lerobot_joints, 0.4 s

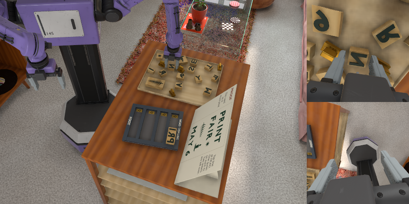R joints 133 10 60 83 107 96 -152, 489 -1 340, 0 0 -100, 0 -100 0, 94. L joints 167 47 -77 125 28 -9 -121, 106 552 33, 0 0 -100, -29 -96 0, 52. Torso joints 722. Base. Camera 1226 341 1156, -61 6 -79, 8 100 1
{"right_j1.pos": 133.4, "right_j2.pos": 9.7, "right_j3.pos": 60.2, "right_j4.pos": 82.7, "right_j5.pos": 106.7, "right_j6.pos": 95.9, "right_j7.pos": -151.9, "right_grip.pos": 100, "left_j1.pos": 167.0, "left_j2.pos": 46.6, "left_j3.pos": -77.3, "left_j4.pos": 124.7, "left_j5.pos": 28.2, "left_j6.pos": -9.5, "left_j7.pos": -121.1, "left_grip.pos": 55, "t1.pos": 721.7, "forward.pos": 0.0, "left.pos": 0.0, "turn_left.pos": 0.0}

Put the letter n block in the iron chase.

{"right_j1.pos": 133.4, "right_j2.pos": 9.6, "right_j3.pos": 60.1, "right_j4.pos": 82.6, "right_j5.pos": 106.7, "right_j6.pos": 96.0, "right_j7.pos": -151.9, "right_grip.pos": 100, "left_j1.pos": 166.9, "left_j2.pos": 47.2, "left_j3.pos": -77.2, "left_j4.pos": 124.4, "left_j5.pos": 28.0, "left_j6.pos": -9.2, "left_j7.pos": -121.0, "left_grip.pos": 0, "t1.pos": 721.2, "forward.pos": 0.0, "left.pos": 0.0, "turn_left.pos": 0.0}
